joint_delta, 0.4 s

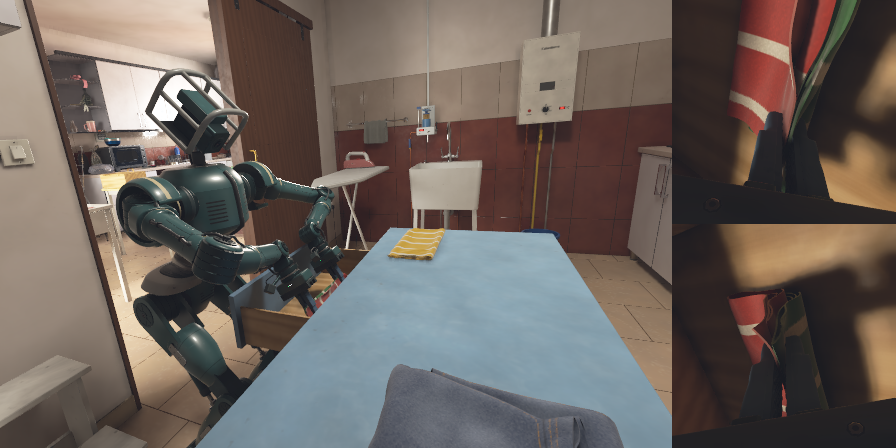R joints 77 17 -111 117 -143 84 21, 392 -20 677, 51 0 -86, -86 0 -51, 5. L joints 58 58 -94 132 23 -74 -5, 389 202 672, 53 1 -85, -85 1 -53, 5. Torso joints 242. Base. Camera 837 -788 1172, -40 88 -25, 91 40 -8

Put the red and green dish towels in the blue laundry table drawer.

R488497495503500503507495 L489504495503499504503495
